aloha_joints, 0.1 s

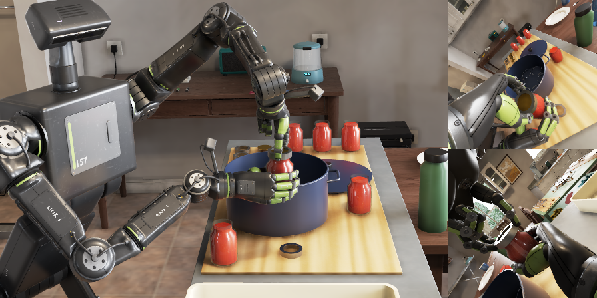R joints 38 -5 -63 94 -16 -39 132, 467 267 1024, 15 98 -9, 99 -15 0, 50, tips 15 13 124, 21 78 125, 4 79 125, -12 81 121, -27 83 109. L joints 133 18 -140 83 122 -106 154, 465 252 1088, -5 2 -100, 45 -89 -3, 51, tips 15 -13 124, 24 -79 125, 6 -79 125, -10 -43 56, -22 -42 51. Torso joints 412. Base. Camera 1293 -1065 1634, -57 75 -33, 81 59 -5
[2.321, 0.320, -2.438, 1.452, 2.133, -1.853, 2.690, 0.53, 0.015, -0.013, 0.124, 0.024, -0.079, 0.125, 0.006, -0.079, 0.125, -0.010, -0.043, 0.056, -0.022, -0.042, 0.051, 0.661, -0.091, -1.098, 1.633, -0.278, -0.677, 2.296, 0.52, 0.015, 0.013, 0.124, 0.021, 0.078, 0.125, 0.004, 0.079, 0.125, -0.012, 0.081, 0.121, -0.027, 0.083, 0.109, 0.412, 0.000, 0.000, 0.000]

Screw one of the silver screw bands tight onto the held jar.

[2.386, 0.375, -2.409, 1.626, 1.973, -1.740, 2.478, 0.37, 0.016, -0.036, 0.120, 0.023, -0.067, 0.124, 0.006, -0.068, 0.122, -0.010, -0.043, 0.056, -0.021, -0.041, 0.051, 0.665, -0.091, -1.099, 1.641, -0.273, -0.685, 2.293, 0.37, 0.017, 0.048, 0.116, 0.021, 0.059, 0.122, 0.004, 0.066, 0.122, -0.012, 0.074, 0.120, -0.026, 0.080, 0.109, 0.412, 0.000, 0.000, 0.000]
